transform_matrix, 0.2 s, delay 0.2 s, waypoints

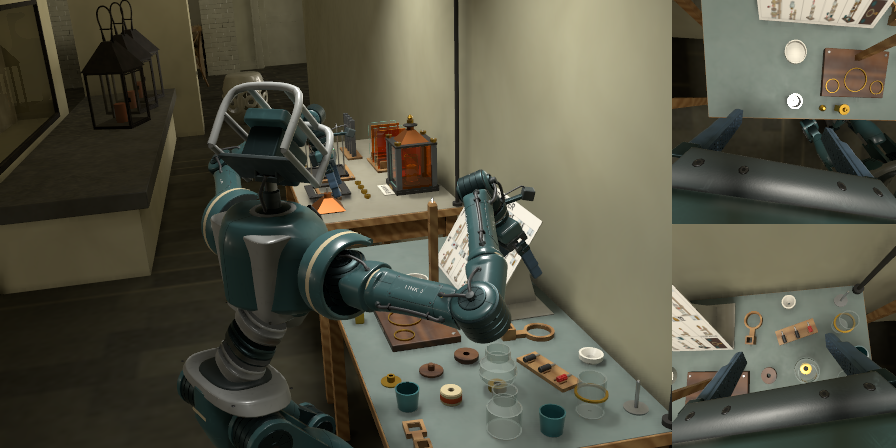R 392 -379 281, 48 -15 -86, -31 -95 -1, 110. L 403 269 307, 20 -16 -97, -62 -78 1, 110. Base. Camera -712 -1252 897, 55 76 -35, 79 -61 -7
right matrix: 0.820 -0.306 0.484 0.392 -0.269 -0.952 -0.146 -0.379 0.505 -0.011 -0.863 0.281; gripper: 0.110
left matrix: 0.758 -0.623 0.196 0.403 -0.601 -0.782 -0.162 0.269 0.254 0.005 -0.967 0.307; gripper: 0.110
base: 0.000 0.000 0.000

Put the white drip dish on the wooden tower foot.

right matrix: 0.820 -0.306 0.484 0.392 -0.270 -0.952 -0.146 -0.379 0.505 -0.011 -0.863 0.281
left matrix: 0.702 -0.694 0.160 0.445 -0.674 -0.720 -0.164 0.229 0.229 0.008 -0.973 0.242; gripper: 0.100
